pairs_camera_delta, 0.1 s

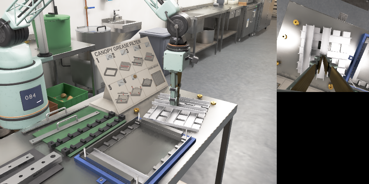R 161 44 1124, 0 91 41, -42 37 -83, 11. Base. Camera 1422, 0 -91 -41

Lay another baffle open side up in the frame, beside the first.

position x=+0 y=-3 z=-3 grip=-1 | base forward=+0 left=+0 turn_left=+0.0
